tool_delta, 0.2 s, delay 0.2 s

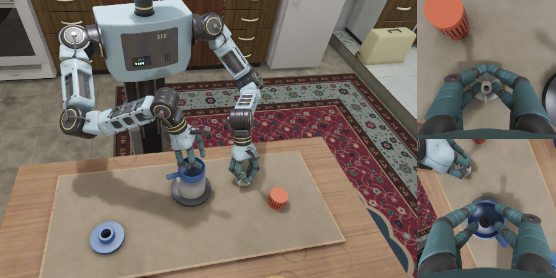R 8 698 560, 39 92 -9, -21 0 -98, 28, tips 19 -22 131, 19 21 131, -19 22 131, -19 -22 132. L 192 833 599, 18 89 -42, -91 0 -40, 0, tips 19 8 130, 19 -5 130, -19 -15 131, -19 15 131. Base. Camera 883, 5 73 68, 100 -7 0

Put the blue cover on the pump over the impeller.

R458552478501490476516t500492500i500509500m500509500r500492500 L531525427493498514500t500497499i500504499m500505499r500495499 B500500500
